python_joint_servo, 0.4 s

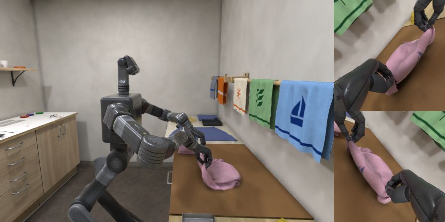R joints 70 52 -87 123 -145 58 -121, 443 -123 919, 11 6 -99, 90 41 13, 0, tips 14 50 120, 22 58 125, 4 58 126, -13 52 122, -28 54 109. L joints 54 50 -67 123 35 -64 47, 445 121 919, 12 -6 -99, -90 42 -13, 0, tips 17 -43 123, 21 -58 125, 5 -57 125, -12 -53 122, -28 -55 109. Torso joints 323. Base. Camera 310 -1133 1390, -6 98 -18, 100 5 -1
right.servo_j([1.226, 0.913, -1.511, 2.155, -2.523, 1.013, -2.115])
right.gripper.move(0.000)
right.move_thumb(0.014, 0.050, 0.120)
right.move_index(0.022, 0.058, 0.125)
right.move_middle(0.004, 0.058, 0.126)
right.move_ring(-0.013, 0.052, 0.122)
right.move_little(-0.028, 0.054, 0.109)
left.servo_j([0.938, 0.867, -1.169, 2.148, 0.617, -1.118, 0.827])
left.gripper.move(0.000)
left.move_thumb(0.017, -0.043, 0.123)
left.move_index(0.021, -0.058, 0.125)
left.move_middle(0.005, -0.057, 0.125)
left.move_ring(-0.012, -0.053, 0.122)
left.move_little(-0.028, -0.055, 0.109)
torso.move(0.323)
base.move(0.000, 0.000, 0.000)

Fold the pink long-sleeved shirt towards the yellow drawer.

right.servo_j([1.137, 0.921, -1.551, 2.197, -2.635, 1.021, -2.061])
right.move_thumb(0.020, 0.076, 0.103)
right.move_index(0.020, 0.035, 0.115)
right.move_middle(0.005, 0.045, 0.120)
right.move_little(-0.027, 0.054, 0.109)
left.servo_j([0.867, 0.885, -1.231, 2.186, 0.523, -1.104, 0.887])
left.move_thumb(0.017, -0.052, 0.119)
left.move_index(0.021, -0.050, 0.123)
left.move_middle(0.005, -0.054, 0.124)
